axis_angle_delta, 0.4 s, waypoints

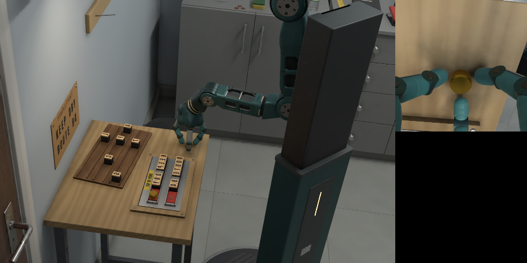R 313 143 19, 0 0 -100, -93 -38 0, 37, tips 0 -27 152, 23 13 152, -23 13 152. Base. Camera -946 1174 1239, 62 -53 -58, -61 -79 7

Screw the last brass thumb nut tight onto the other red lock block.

position: 0.1 0.0 -0.5; rotation: 0.74 -0.66 -0.14 0.5; gripper: 2.3; thumb: 0.0 0.9 0.0; index: -0.6 -0.3 0.0; middle: 0.7 -0.3 0.0
base: 0.0 0.0 0.0
